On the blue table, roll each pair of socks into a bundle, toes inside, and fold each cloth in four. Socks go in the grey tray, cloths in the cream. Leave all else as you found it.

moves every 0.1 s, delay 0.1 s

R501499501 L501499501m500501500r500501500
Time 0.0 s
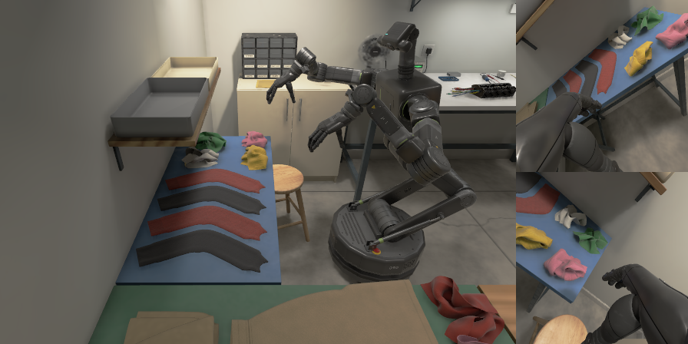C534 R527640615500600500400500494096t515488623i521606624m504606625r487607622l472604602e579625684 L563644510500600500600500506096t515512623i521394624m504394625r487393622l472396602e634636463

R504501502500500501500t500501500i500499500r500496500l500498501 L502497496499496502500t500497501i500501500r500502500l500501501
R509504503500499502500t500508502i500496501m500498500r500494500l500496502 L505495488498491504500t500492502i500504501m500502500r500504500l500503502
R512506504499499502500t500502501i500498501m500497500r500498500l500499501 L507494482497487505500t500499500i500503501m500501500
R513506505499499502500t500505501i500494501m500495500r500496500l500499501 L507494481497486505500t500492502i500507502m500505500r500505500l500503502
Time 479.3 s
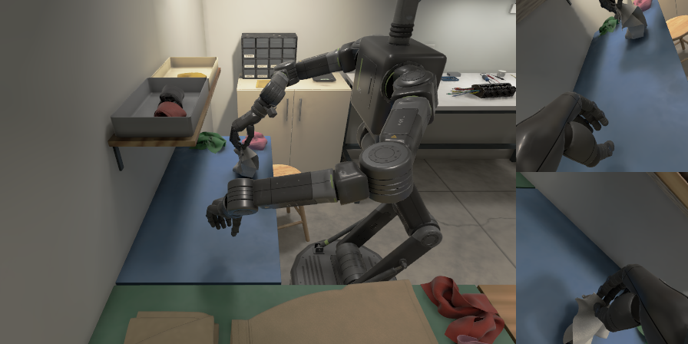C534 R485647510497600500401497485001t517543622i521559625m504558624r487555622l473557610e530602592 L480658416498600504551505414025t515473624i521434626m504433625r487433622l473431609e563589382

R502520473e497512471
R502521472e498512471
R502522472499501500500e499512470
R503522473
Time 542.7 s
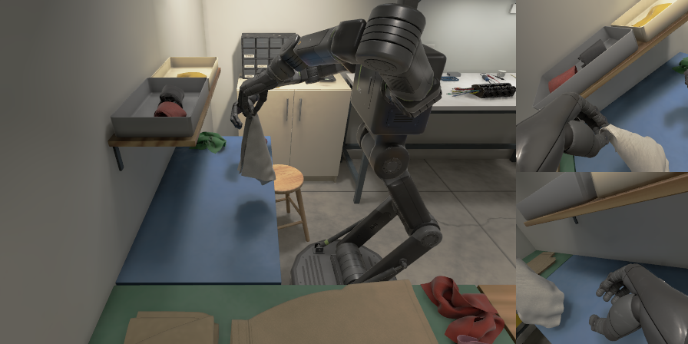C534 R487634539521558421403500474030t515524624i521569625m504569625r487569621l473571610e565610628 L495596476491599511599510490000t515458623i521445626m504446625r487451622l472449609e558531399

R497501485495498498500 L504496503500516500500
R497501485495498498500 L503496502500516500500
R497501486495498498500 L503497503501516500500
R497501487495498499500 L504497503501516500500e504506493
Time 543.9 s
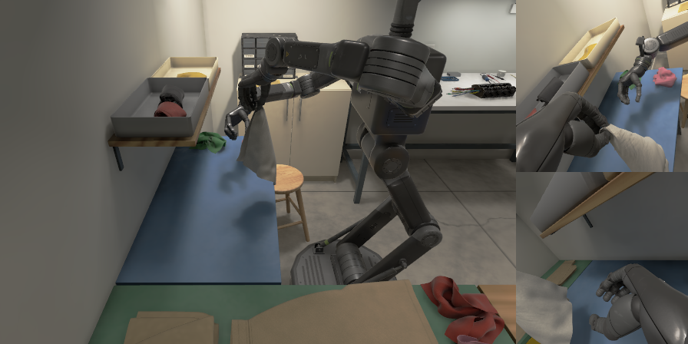C534 R483635521532538413406501466029t515525624i521569625m504569625r487569621l473571610e557622613 L499593481500599514570510429000t515457623i521445626m504446625r487451622l472449609e559542391

R497501487495498498500t500503500i500498500 L505497504500516500500
R498501487495498499500t500498500i500501500 L504497504501516500500e493508502
R498500486495498499500 L504496504501516500500
R498501486495498498500t500499500i500501500l500499500 L504496504500516500500
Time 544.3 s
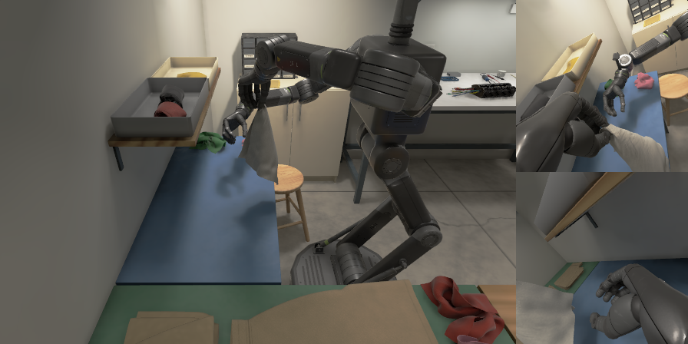C534 R481636515535530411407501463025t515527624i521567625m504568625r487568621l473571610e554626607 L500592482504599514551510415000t515457623i521445626m504446625r487451622l472449609e556546392

R497501486495499498500 L504497504500516500500
R497501488495499498500i500499500 L504497504500515500500
R499500493 L503498503500509500500
hold
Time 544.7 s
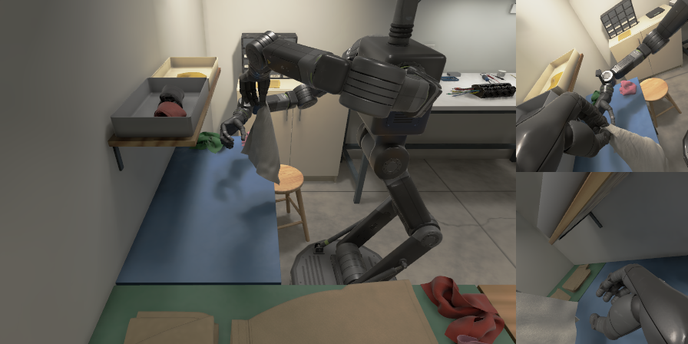C534 R480637509538522410408501461027t515526624i521568625m504568625r487568621l473571610e552629600 L502591484507599513529511405000t515457623i521445626m504446625r487451622l472449609e551550394

hold
hold
R501499500
L501499500
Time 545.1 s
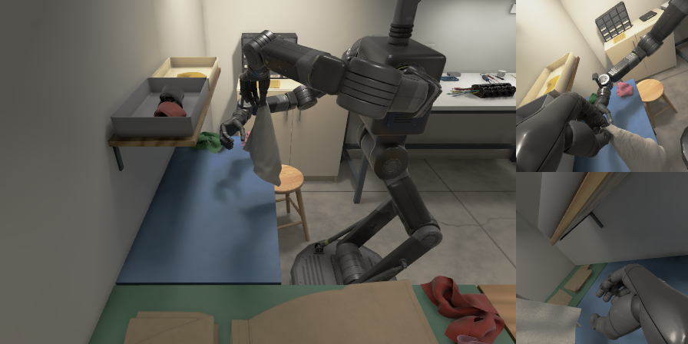C534 R480637508538522410408500461027t515526624i521568625m504568625r487568621l473571610e552629599 L502591484507599513527511404000t515457623i521445626m504446625r487451622l472449609e551550394

hold
R500499501
hold
hold
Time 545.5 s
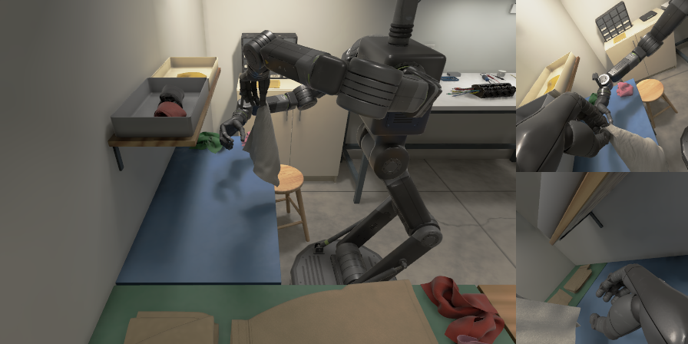C534 R480637508538522410408501461027t515526624i521568625m504568625r487568621l473571610e552629599 L502591484507599513527510404000t515457623i521445626m504446625r487451622l472449609e551550394

hold
hold
hold
hold
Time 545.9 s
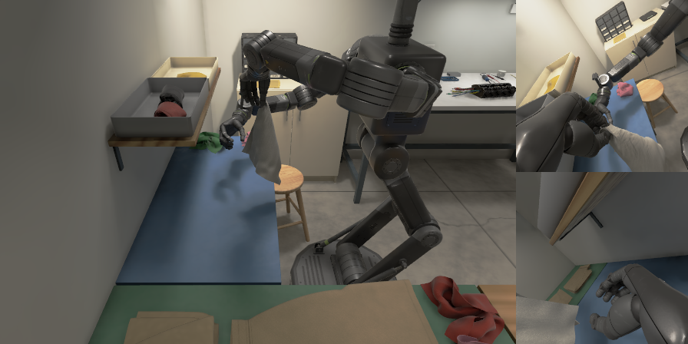C534 R480637508538522410408500461027t515526624i521568625m504568625r487568621l473571610e552629599 L502591484507599513527510404000t515457623i521445626m504446625r487451622l472449609e551550394

hold
hold
hold
hold
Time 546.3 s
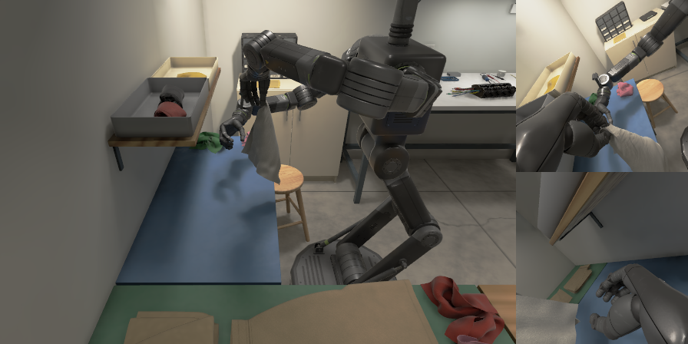C534 R480637508538522410408500461027t515526624i521568625m504568625r487568621l473571610e552629599 L502591484507599513527510404000t515457623i521445626m504446625r487451622l472449609e551550394

hold
hold
hold
hold
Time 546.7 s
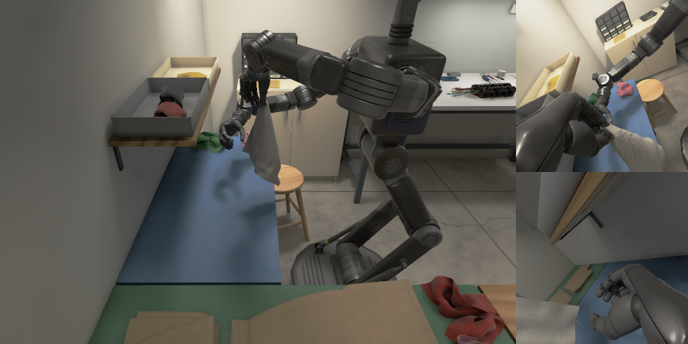C534 R480637508538522410408500461027t515526624i521568625m504568625r487568621l473571610e552629599 L502591484507599513527510404000t515457623i521445626m504446625r487451622l472449609e551550394

hold
hold
hold
hold
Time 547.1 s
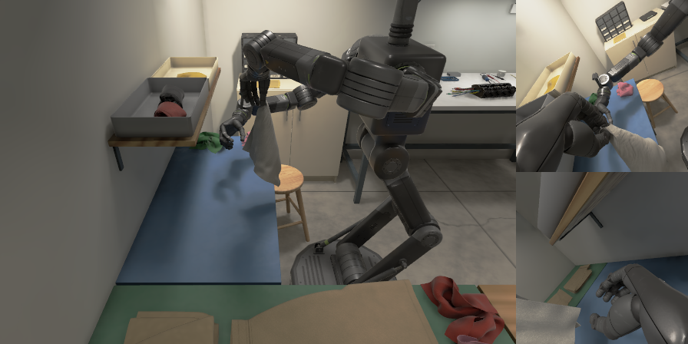C534 R480637508538522410408500461027t515526624i521568625m504568625r487568621l473571610e552629599 L502591484507599513527510404000t515457623i521445626m504446625r487451622l472449609e551550394

R503498500500497500500 L500499499500507501500
R504497500500494500500 L500499497500513501500
R504497499500494501500 L499499497500515500500
R504498499500494501500 L499499497500515500500e490504508
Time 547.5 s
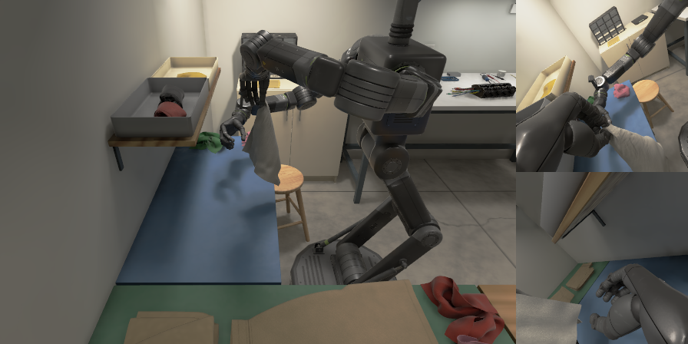C534 R481636508542522412410501457027t515526624i521568625m504568625r487568621l473571610e551629598 L502591483507599512518511402000t515457623i521445626m504446625r487451622l472449609e549552395

R504498499499494500500 L499499497500515500500
R505497500500493500500 L500499498499515500500
R505498500500493500500 L500499498499515500500
R504498499500494500500 L500499498500516500500
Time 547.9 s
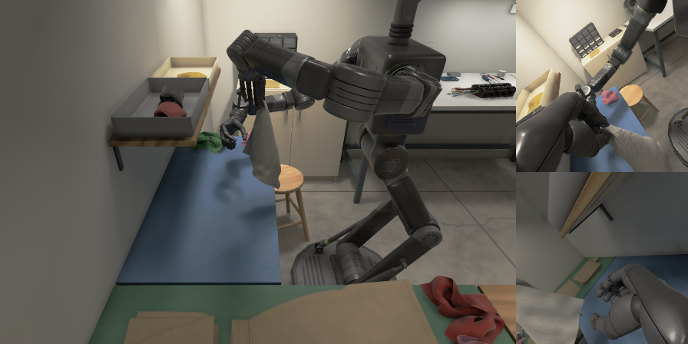C534 R482636508550522416414500449027t515526624i521568625m504568625r487568621l473571610e549628596 L501591482510599510495510401000t515457623i521445626m504446625r487451622l472449609e545554398

R504497499500494500500 L499499497500516500500
R505497499500494500500 L499499497500515500500e490500512
R505498499500494500500 L500499497500514500500
R505498499500494500500 L500498497500515500500
